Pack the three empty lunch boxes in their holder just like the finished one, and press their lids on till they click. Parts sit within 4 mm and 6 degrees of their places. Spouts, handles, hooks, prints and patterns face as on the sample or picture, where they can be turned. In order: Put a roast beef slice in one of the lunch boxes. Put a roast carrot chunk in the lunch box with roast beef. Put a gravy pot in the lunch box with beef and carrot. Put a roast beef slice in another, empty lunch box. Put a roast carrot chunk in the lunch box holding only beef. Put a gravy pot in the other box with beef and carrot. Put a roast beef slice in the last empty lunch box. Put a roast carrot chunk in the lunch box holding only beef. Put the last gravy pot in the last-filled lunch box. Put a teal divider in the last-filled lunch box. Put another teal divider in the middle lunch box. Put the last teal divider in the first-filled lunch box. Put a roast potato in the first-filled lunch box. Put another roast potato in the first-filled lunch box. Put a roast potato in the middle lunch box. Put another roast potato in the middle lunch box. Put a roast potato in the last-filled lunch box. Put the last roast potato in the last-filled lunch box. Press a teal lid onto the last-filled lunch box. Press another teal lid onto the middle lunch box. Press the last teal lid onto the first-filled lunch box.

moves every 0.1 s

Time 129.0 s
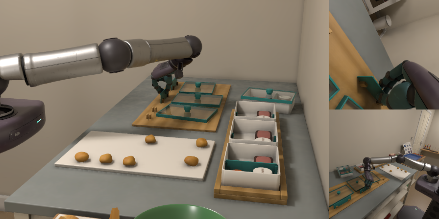C518 R497609656511586549402500522001t515538625i524553626m506554626r490540566l478539560e461558563

Rt501512496i499499499m500497498r500500499l501501499
Rt502516495i498497498m500494498r500500497l501500497
Rt502516494i498494497m499492496
R498496499t502514495r500500497l501500497
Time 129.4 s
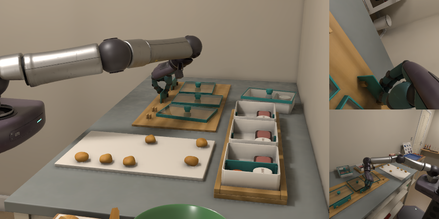C518 R497609656511587549402500522000t515541625i523554625m506554626r490540563l479539557e461559563

R498488499r500500497l501501497
R499480498
R501474495500502499500r500500497l500500498
R505475487500505499500r500501497l500500498e501490486
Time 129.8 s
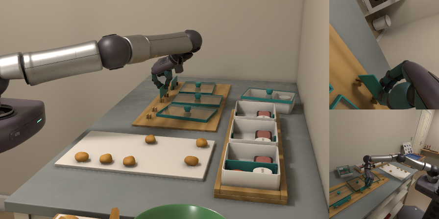C518 R498603656511587549403500523000t515541625i523555625m506554626r490540560l479540554e460556563

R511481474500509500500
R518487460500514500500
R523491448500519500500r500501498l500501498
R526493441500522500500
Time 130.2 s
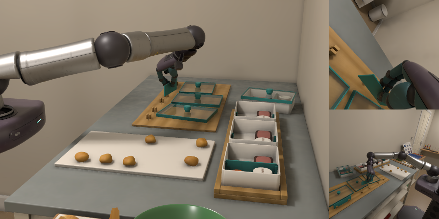C518 R504599642520587546408500539000t515541625i523555625m506554626r490541557l479540552e461552549

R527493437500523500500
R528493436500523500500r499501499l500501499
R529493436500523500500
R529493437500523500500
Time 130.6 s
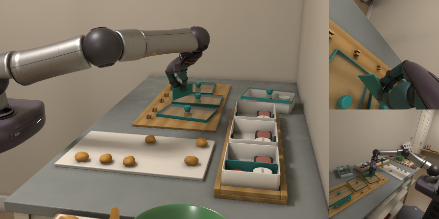C518 R515597621531587539422500562000t515541625i523555625m506554626r490542556l478541551e458547529

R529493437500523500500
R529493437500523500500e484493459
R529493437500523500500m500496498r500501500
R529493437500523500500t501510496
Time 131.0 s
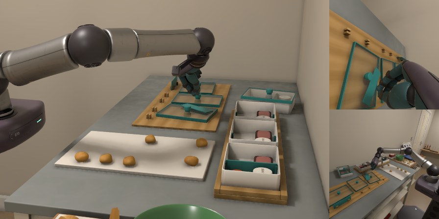C518 R525595600540587529441500581000t515545624i523553625m506551624r490543556l478541551e452544515

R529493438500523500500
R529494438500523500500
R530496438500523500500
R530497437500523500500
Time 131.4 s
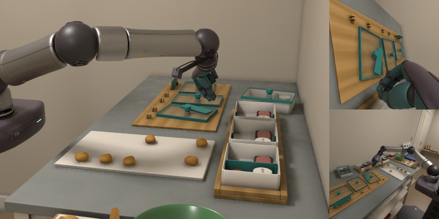C518 R535593578546587518464500593000t515545623i523553625m506551624r490543556l478541551e446541506

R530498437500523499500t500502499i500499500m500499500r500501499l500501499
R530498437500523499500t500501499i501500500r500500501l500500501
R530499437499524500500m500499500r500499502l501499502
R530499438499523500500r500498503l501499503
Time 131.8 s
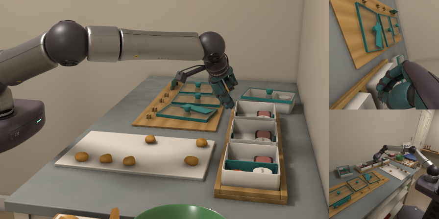C518 R546593556549587505491500600000t515543623i524554625m506552625r490543557l478541552e443540500

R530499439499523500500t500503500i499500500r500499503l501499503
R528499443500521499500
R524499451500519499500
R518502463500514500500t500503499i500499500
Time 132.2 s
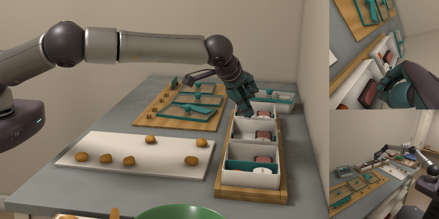C518 R555593538549587493515500599000t516544624i523554625m506552625r490542560l479540554e442540499

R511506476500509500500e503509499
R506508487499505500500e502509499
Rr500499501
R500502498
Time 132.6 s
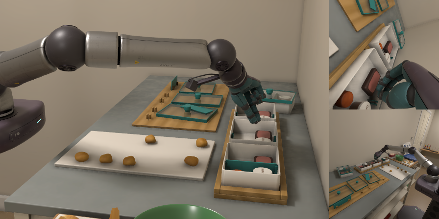C518 R558595533548587489521500598000t516544624i524554625m506552625r490541560l479540554e443543499

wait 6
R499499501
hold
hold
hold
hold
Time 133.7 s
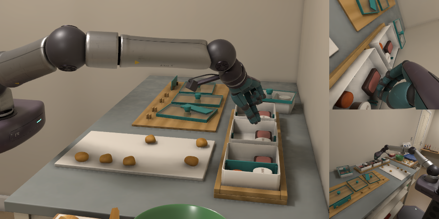C518 R558596533548587489521501598000t516544624i524554625m506552625r490541561l479540554e443543499

Rt499497501i500506502m500498498
Rt499480504i501520504m499489484r500500501l500500501
Rt499464503i497537502m499487467r500500502l500500502
Rt500457500i494537499m500492459r500499504l500499504
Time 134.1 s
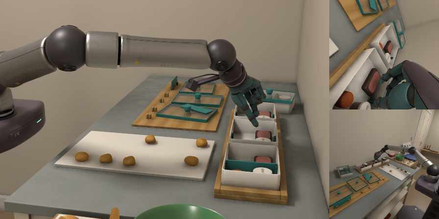C518 R558596533548587489521501598026t515519628i523581629m505539600r490541562l478540556e443543499

Rt501467497i495530496m501501469r500499504
Rt500476495i494518495l501499503
Rr500500502
Rt500493498m500502497
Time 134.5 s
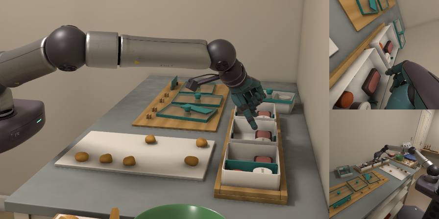C518 R558596533548587489521501598068t515489623i516603625m506542577r490540566l479539559e443543499

Ri499503499m500502497
hold
R497499504501501500500t500515501i499489501
R494499514501503502500t500516500
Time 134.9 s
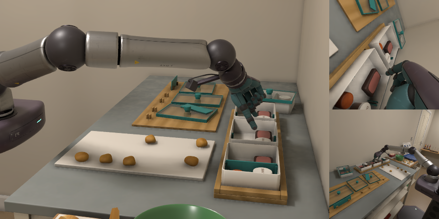C518 R557596534548587489521500598060t515496624i515598625m506544574r490540566l479539559e443543499

R489498528501505505500t500514498i500487500
R484497545502508508500t500510492i500489490
R480496557503510510500t501512485i501488485
R477497564503512510500t501510489i501491489
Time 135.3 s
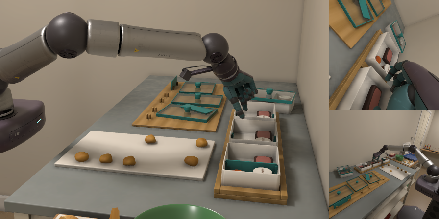C518 R552595548539591488530500595034t516513613i515581614m506544574r490540566l479539559e442536503

R476497565504513511500t499503499i500497499m500500499r500500499l500500499
R476497566504513511500t500502495i500498495m500499500r500501500l500500501
R476496565505513511500t499501496i500499495m500500501r500501500l500500501
R476496565505512511500t500501494i500500495m500500501r500500501
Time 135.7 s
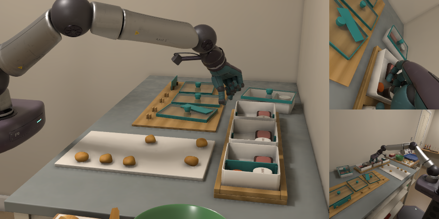C518 R544595571525596487544500590030t516516608i516578609m506543574r490541566l479539560e443526515

R476496565506512510500t500500498i500500498
R476497565506513510500r500499500l500500499
R476497565507513510500
R477497565507513510500
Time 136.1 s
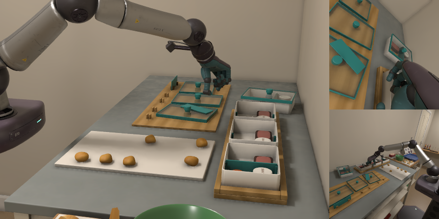C518 R536594593511599492557500582030t516516607i516578607m506544575r490540566l479539559e443520528

R477500562507512509500
R479506556506511508500e504498532
R482514545505509507500e506503525
R487524532504506505500e508508518
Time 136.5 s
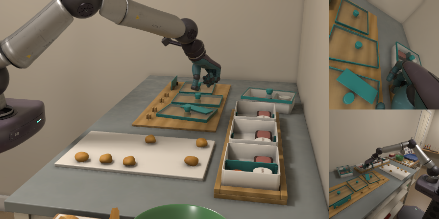C518 R530597612501600498567501575030t516516607i516578607m506544575r490540566l479539559e444518539

R491529520503504503500
R495528510
R497521504
hold
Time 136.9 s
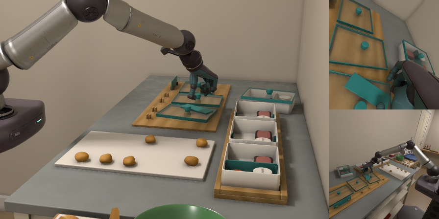C518 R528606616499600500568501573030t516516607i516578607m506544575r490540566l479539559e447521543

R499505499
hold
hold
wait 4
R499498498
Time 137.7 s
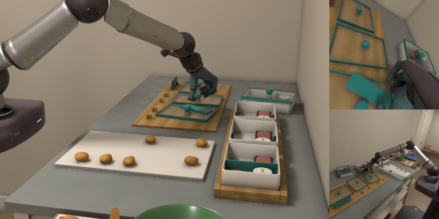C518 R528607616499600500568501573030t516516607i516578607m506544575r490540566l479539559e447521543

hold
hold
hold
R499505500
R499511500500501499500
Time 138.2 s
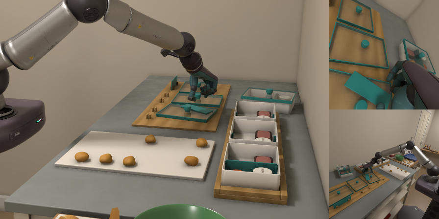C518 R528607615499600500568501573030t516516607i516578607m506544575r490540566l479539559e447521543

R499517500
R499519500
R499517500
R499514499
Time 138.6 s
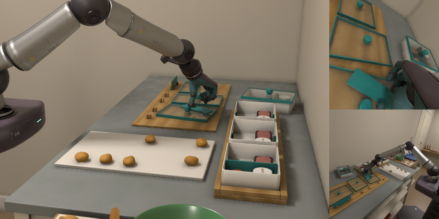C518 R529613616500600500569500572030t516516607i516578607m506544575r490540566l479539559e449523544

R499511499
R499508499
R499505500
hold
